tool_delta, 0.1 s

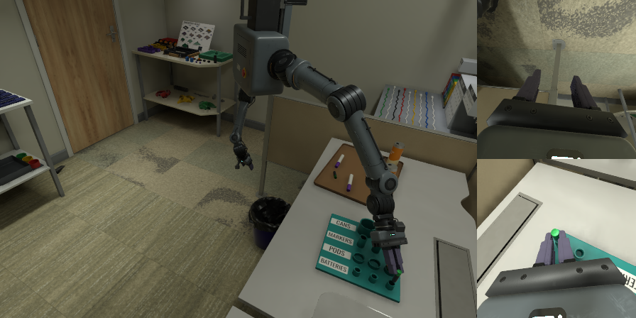R 534 771 555, 14 65 -74, -98 0 -19, 13. L 115 1141 1623, 32 87 39, -77 0 63, 60. Base. Camera 1581, 2 56 83, 100 -4 0

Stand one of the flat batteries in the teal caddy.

R494500506500501500496 L499500500500500500500 B500500500
